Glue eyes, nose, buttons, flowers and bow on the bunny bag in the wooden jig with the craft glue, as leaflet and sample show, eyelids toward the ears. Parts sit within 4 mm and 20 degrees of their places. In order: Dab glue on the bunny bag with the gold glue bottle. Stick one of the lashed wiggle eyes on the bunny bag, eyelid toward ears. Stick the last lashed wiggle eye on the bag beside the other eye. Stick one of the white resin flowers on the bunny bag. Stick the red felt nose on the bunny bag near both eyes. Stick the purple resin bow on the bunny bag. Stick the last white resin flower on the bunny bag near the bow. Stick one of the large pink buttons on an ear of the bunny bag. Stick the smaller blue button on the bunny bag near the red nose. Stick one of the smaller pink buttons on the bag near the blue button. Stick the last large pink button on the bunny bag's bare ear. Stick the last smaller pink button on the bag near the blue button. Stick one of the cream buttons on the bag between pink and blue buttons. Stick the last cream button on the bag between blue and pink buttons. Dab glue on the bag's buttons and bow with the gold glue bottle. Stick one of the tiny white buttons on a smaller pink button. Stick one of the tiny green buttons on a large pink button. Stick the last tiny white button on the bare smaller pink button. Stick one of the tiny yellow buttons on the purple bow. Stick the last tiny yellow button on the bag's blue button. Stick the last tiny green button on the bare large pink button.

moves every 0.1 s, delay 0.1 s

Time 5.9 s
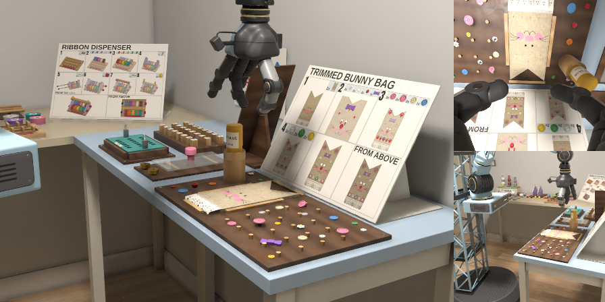C515 R517557558501600505451496587054t500461662i530625657m500538664r470625657e446419494

R485515547509499490500
R485515547508499490500
R487513541507499492500
R490510533506500494500
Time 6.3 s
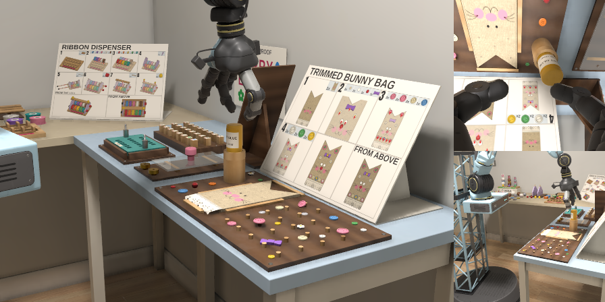C515 R511564577514598516450493586054t500461662i530625657m500538664r470625657e444420502

R494506518504500496500
R497502507
R500500501
hold
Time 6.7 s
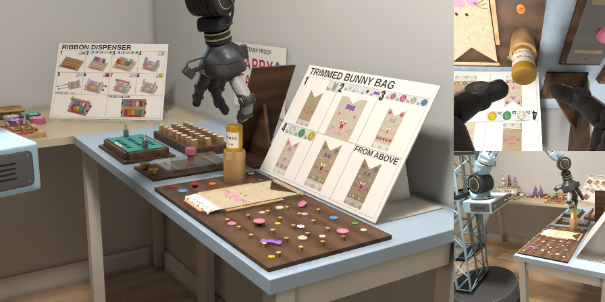C515 R509566584518596520450492586054t500461662i530625657m500538664r470625657e443420505

hold
hold
R502509499
R504518498
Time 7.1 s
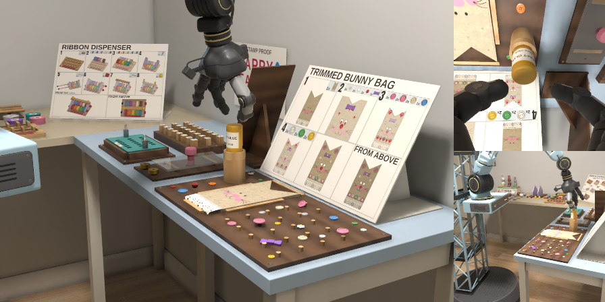C515 R509567584518596520449491586054t500461662i530625657m500538664r470625657e444421506

R503524498
R501524499
R498520500
R499515500
